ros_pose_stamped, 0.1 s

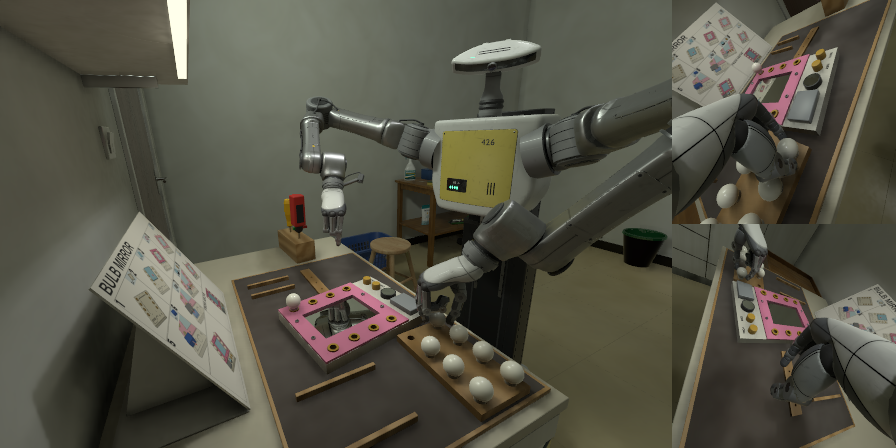R 467 -219 120, 0 0 -100, 69 72 0, 17, tips 15 27 135, 16 74 135, 7 47 80, -11 44 71. L 505 145 48, 0 0 -100, -62 78 0, 17, tips 15 -28 134, 16 -75 136, 7 -47 80, -11 -44 71. Base. Camera 1000 444 426, -59 -75 -29, -77 63 -5
right_pose: {position: {x: 0.4674, y: -0.2193, z: 0.1200}, orientation: {x: -0.374, y: -0.927, z: 0.000, w: 0.000}}
right_gripper: {position: 0.0171}
right_thumb: {thumb_x: 0.0147, thumb_y: 0.0270, thumb_z: 0.1346}
right_index: {index_x: 0.0164, index_y: 0.0736, index_z: 0.1354}
right_middle: {middle_x: 0.0067, middle_y: 0.0469, middle_z: 0.0798}
right_ring: {ring_x: -0.0107, ring_y: 0.0436, ring_z: 0.0710}
left_pose: {position: {x: 0.5051, y: 0.1447, z: 0.0481}, orientation: {x: 0.331, y: -0.944, z: 0.000, w: 0.001}}
left_gripper: {position: 0.0168}
left_thumb: {thumb_x: 0.0149, thumb_y: -0.0280, thumb_z: 0.1342}
left_index: {index_x: 0.0161, index_y: -0.0750, index_z: 0.1358}
left_middle: {middle_x: 0.0068, middle_y: -0.0471, middle_z: 0.0801}
left_ring: {ring_x: -0.0109, ring_y: -0.0437, ring_z: 0.0713}
base: {forward: 0.0000, left: 0.0000, turn_left: 0.000}

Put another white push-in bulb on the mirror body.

right_pose: {position: {x: 0.4675, y: -0.2194, z: 0.1199}, orientation: {x: -0.374, y: -0.927, z: 0.000, w: 0.000}}
right_gripper: {position: 0.0174}
right_thumb: {thumb_x: 0.0145, thumb_y: 0.0269, thumb_z: 0.1346}
right_index: {index_x: 0.0162, index_y: 0.0739, index_z: 0.1354}
right_middle: {middle_x: 0.0066, middle_y: 0.0469, middle_z: 0.0798}
right_ring: {ring_x: -0.0108, ring_y: 0.0436, ring_z: 0.0711}
left_pose: {position: {x: 0.5051, y: 0.1443, z: 0.0518}, orientation: {x: 0.331, y: -0.944, z: 0.000, w: 0.001}}
left_gripper: {position: 0.0000}
left_thumb: {thumb_x: 0.0169, thumb_y: -0.0538, thumb_z: 0.1256}
left_index: {index_x: 0.0202, index_y: -0.0487, index_z: 0.1267}
left_middle: {middle_x: 0.0068, middle_y: -0.0471, middle_z: 0.0761}
left_ring: {ring_x: -0.0109, ring_y: -0.0437, ring_z: 0.0688}
